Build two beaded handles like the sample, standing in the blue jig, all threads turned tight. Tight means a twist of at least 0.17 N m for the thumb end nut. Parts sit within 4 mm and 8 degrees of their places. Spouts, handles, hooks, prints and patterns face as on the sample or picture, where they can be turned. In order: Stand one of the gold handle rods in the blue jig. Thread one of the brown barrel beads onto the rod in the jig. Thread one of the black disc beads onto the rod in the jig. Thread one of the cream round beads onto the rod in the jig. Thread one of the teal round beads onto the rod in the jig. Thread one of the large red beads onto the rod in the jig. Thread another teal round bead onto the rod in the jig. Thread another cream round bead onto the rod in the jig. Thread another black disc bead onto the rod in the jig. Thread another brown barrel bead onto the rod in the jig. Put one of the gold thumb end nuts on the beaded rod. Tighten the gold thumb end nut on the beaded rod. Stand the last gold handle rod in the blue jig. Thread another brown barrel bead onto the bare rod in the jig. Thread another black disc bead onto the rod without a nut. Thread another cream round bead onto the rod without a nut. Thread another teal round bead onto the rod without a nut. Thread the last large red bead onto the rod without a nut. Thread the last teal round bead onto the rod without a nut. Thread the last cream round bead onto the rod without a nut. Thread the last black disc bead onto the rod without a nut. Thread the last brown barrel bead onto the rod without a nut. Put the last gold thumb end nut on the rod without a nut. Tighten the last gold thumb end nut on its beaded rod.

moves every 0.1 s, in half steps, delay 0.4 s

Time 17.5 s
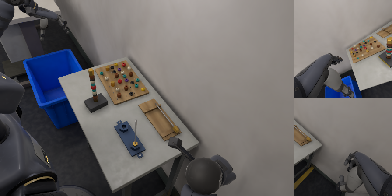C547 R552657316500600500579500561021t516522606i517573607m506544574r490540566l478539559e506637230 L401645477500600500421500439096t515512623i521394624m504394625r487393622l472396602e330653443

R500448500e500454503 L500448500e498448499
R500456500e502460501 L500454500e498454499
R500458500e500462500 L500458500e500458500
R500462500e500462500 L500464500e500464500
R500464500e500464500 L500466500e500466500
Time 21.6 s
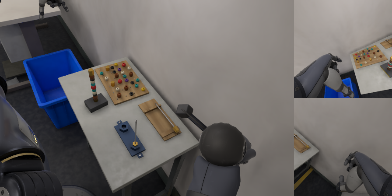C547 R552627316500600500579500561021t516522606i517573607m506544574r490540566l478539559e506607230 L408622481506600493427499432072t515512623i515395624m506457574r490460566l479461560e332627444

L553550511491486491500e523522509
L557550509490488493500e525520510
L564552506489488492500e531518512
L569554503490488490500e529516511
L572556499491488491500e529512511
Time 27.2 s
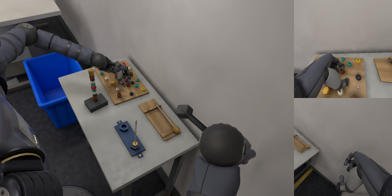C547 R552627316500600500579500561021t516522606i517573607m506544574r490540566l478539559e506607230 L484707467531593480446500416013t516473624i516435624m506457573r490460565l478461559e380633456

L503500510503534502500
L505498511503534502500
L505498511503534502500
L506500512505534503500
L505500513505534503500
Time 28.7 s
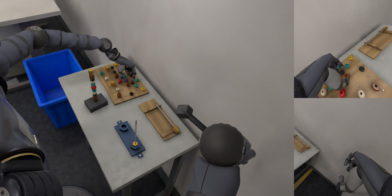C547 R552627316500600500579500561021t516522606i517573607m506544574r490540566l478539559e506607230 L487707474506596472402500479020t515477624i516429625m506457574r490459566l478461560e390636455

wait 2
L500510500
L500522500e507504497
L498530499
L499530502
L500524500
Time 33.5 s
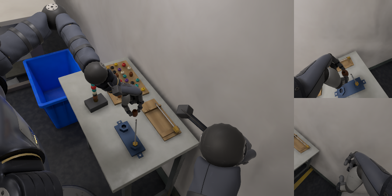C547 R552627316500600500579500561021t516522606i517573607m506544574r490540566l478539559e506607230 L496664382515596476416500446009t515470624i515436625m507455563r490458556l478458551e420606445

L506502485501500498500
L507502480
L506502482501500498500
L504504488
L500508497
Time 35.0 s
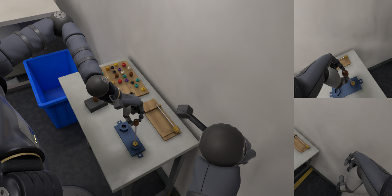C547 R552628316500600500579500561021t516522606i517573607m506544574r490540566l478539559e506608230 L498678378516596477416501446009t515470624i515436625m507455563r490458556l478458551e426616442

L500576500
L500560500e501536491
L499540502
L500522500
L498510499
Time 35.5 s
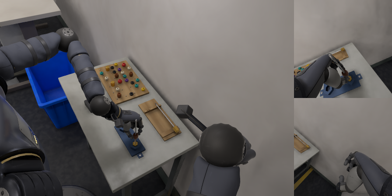C547 R552627316500600500579500561021t516522606i517573607m506544574r490540566l478539559e506607230 L498699378517596478416502446009t515470624i515436625m507455563r490458556l478458551e427629440

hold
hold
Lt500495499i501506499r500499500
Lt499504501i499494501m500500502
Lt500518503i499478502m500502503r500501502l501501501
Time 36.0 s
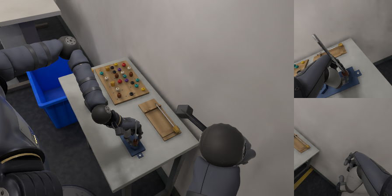C547 R552627316500600500579500561021t516522606i517573607m506544574r490540566l478539559e506607230 L498709378517596477416502446009t515470624i515436625m507455563r490458556l478458551e427635438

Lt499533501i499468501m500500506r500501504l500500503
Lt500536498i500470498m500500506r500501506l500501503
Li501480497m500500506r500501504l501502506
L500500500t501512497i501489497m499500506l501502505
Lr500500502
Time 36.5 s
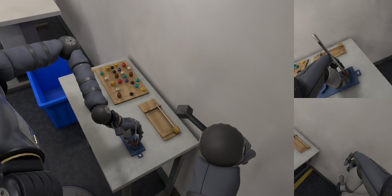C547 R552627316500600500579500561021t516522606i517573607m506544574r490540566l478539559e506607230 L498709378517596478416502446037t515488627i514415628m507456566r490458558l478459552e427635438

Lm500500502r500500502l500500502
Li500499500r500500502
L499492502t500492501i500509501r500501503
L495480507t500489501i500511501
L490458517500502500500t500487501i500513500
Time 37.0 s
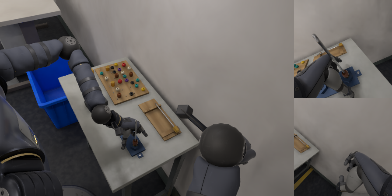C547 R552627316500600500579500561021t516522606i517573607m506544574r490540566l478539559e506607230 L498709378517596478416502446072t516512623i515395624m506456574r490459563l479461559e427635438

L486434530t500489497i500514490e474448530
L492430549502508501500t499489490i500515483e466432534
L507448573505518503500t500487483i501511485e453432538
L519472590507526505500i501509492e454444531
Re500498500 L526488597508532503500t501489491i500503498e459450523
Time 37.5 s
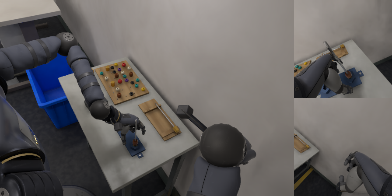C547 R552627316500600500579500561021t516522606i517573607m506544574r490540566l478539559e506607230 L496701381517596477416502446048t516497624i515412623m506456574r490460566l479461559e424629442

L524498601508534503500t501491497i501505500
L516506602508532503500t500497499
L505514600505530503500t500498500
L494520599503528502500e477480508
L488522592503526500500t500502500i500501500e480492508
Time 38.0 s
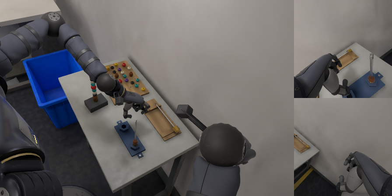C547 R552627316500600500579500561021t516522606i517573607m506544574r490540566l478539559e506607230 L500693402509597480406502465025t516481607i516426608m506456574r490460566l479461559e415616449

L485524580503522500500t500499499i500504499m500500499r500500498l500500499e475516511
L485522573502520501500t500500499i500501499m499500500r500500499l500501500e463552518
L479528574502522501500t501499500i500499500m500500501r499500500e447586519
L476532586500524500500t501499500m500500501r500500501l500500501e450592511
L474536592502524501500
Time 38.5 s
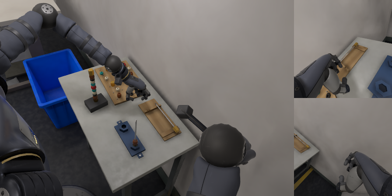C547 R552627316500600500579500561021t516522606i517573607m506544574r490540566l478539559e506607230 L499698430503598482400501492021t516479606i517430608m506456574r490460566l479461559e407610452

L478532590502526501500t500499500
L485530563500520500500
L492530531500510500500
L497520510503504500500
hold
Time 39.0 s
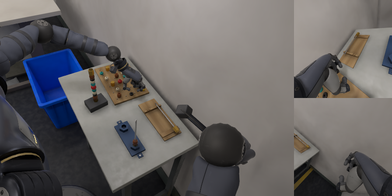C547 R552627316500600500579500561021t516522606i517573607m506544574r490540566l478539559e506607230 L493706453498598482401500513019t517477606i517429608m506456575r490460566l478461560e398631454

L500502500
hold
hold
L498514499
L498528499
L498538499
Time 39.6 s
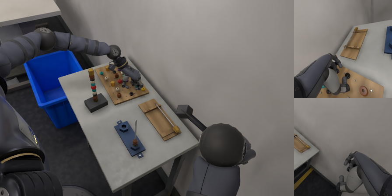C547 R552627316500600500579500561021t516522606i517573607m506544574r490540566l478539559e506607230 L492711457497598483402500518019t517477606i517429608m506456575r490460566l478461560e399636452

L500540500
L500534500
L500520500
L500508500
hold
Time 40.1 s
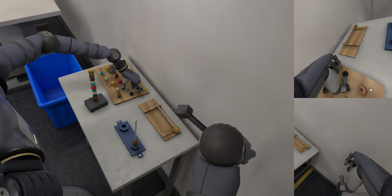C547 R552627316500600500579500561021t516522606i517573607m506544574r490540566l478539559e506607230 L492717457497598483402500518019t517477606i517429608m506456575r490460566l478461560e400639451

hold
Lt500496500i500504500
Lt500495500i500505500
Li500505500
Li500505500
Lt500499500i500505500
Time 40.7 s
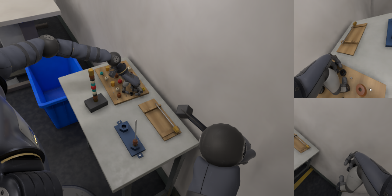C547 R552627316500600500579500561021t516522606i517573607m506544574r490540566l478539559e506607230 L492721457497599483402500518018t517476606i517430608m506456575r490460566l478461560e402642450

Lt500498500i500505500
Lt500501500i500501499
Lt500499499i500502498m500500499r500500499l501500499
L498498499t501497499i501503498m500500497r500500497l501500497
L500484497e495484507
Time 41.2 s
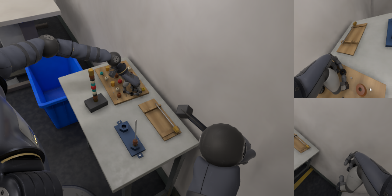C547 R552627316500600500579500561021t516522606i517573607m506544574r490540566l478539559e506607230 L492721457497599483402500518010t517472606i518437608m506456575r490460566l478461560e401642450

L500468493t500497499i500504499m500500497r500500497l501500497e492472511
L504448471t500497498i500504499m500500497r500500497l500500497e488460516
L505434445m500500497r500500497e484448518
L507434424500502500500t500497499i501505499m500500497r500500497l500500498e487442515
L508440413
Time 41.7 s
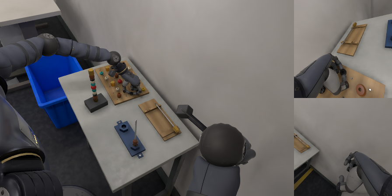C547 R552627316500600500579500561021t516522606i517573607m506544574r490540566l478539559e506607230 L492718456497599483402500518008t518470606i518438607m506456571r490460563l479461557e401639451

L509444408i501505498m500500497r499499498l500499498
L509444408
L509446405499502502500e521442498
L509446405m500499498r500498499l500499499e527442493
L509444408e530446489
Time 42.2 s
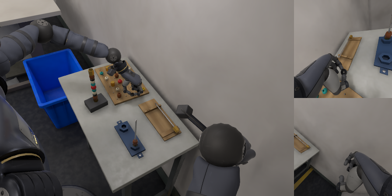C547 R552627316500600500579500561021t516522606i517573607m506544574r490540566l478539559e506607230 L494701436497599484402500519008t518470607i518438608m506456567r490460559l479461554e398625455

L510444407e529446486
L507446407498502499500e536448481
L507444407
L509444408
L509444408
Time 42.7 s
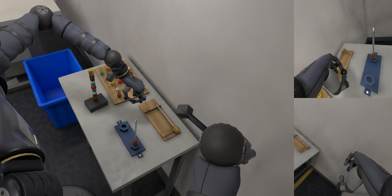C547 R552627316500600500579500561021t516522606i517573607m506544574r490540566l478539559e506607230 L496687411496599484402500520008t518470607i518438608m506455564r490458557l478459552e405609452

L508446410499502502500
L508452417e540462467
L506476440
L503498468
L499508487
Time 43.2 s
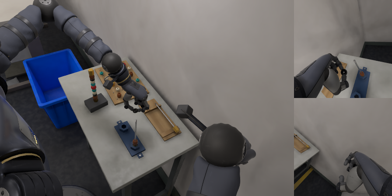C547 R552627316500600500579500561021t516522606i517573607m506544574r490540566l478539559e506607230 L498672386496599483402500521008t518470607i518438608m506455564r490458557l478459552e415598446

hold
L500502500
hold
hold
hold
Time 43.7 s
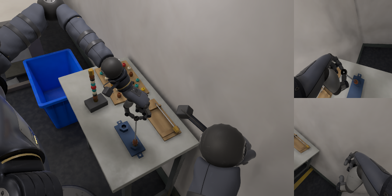C547 R552627316500600500579500561021t516522606i517573607m506544574r490540566l478539559e506607230 L499670377496598483402500521008t518470607i518438608m506455564r490458557l478459552e420595442

hold
L499500502502500504500
L499498502507500510500
L502496501512500518500
L503498500514500522500
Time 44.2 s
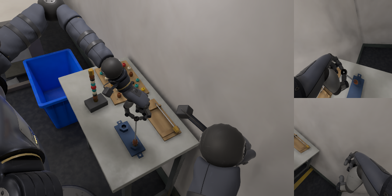C547 R552627316500600500579500561021t516522606i517573607m506544574r490540566l478539559e506607230 L499670377496598483402500521008t518470607i518438608m506455564r490458557l478459552e421595442

L501500498510500520500
L500498500507500515500
L499498502504500508500
hold
hold
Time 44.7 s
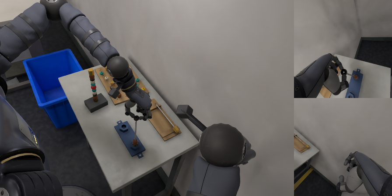C547 R552627316500600500579500561021t516522606i517573607m506544574r490540566l478539559e506607230 L499669378481598492404483521008t518470607i518438608m506455564r490458557l478459552e426592437

hold
L500506500
L500512500
L500516500
L500520500e505502496
L498536499
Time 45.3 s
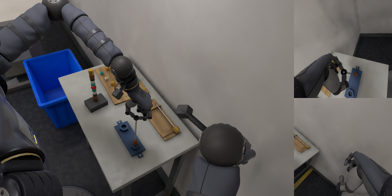C547 R552627316500600500579500561021t516522606i517573607m506544574r490540566l478539559e506607230 L498669378478597494404479520008t518470607i518438608m506455564r490458557l478459552e427592436

L498554499497498500500t499497497i500504499
L499576502489498502500
L500592503483496503500e509570511
L501598506480496503500e509576509
L500596503483496503500
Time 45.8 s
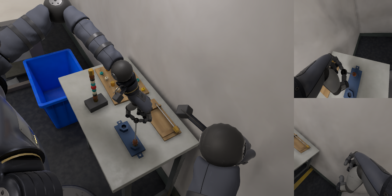C547 R552627316500600500579500561021t516522606i517573607m506544574r490540566l478539559e506607230 L498675378478597494404479520008t518470607i518438608m506455564r490458557l478459552e429593435

L499580502
L498562499497500500500
L500540500
L500524500
hold
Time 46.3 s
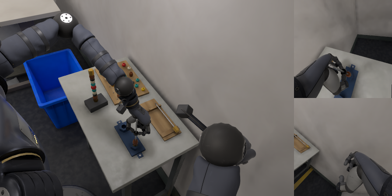C547 R552627316500600500579500561021t516522606i517573607m506544574r490540566l478539559e506607230 L498701378475594479404479520008t517469606i518438609m506455564r490458557l478459552e431615437

hold
hold
Lt500498499i501504498
Lt500500502i500500504m500500501
Lt501511513i498485515m500501503r500500501l500500501
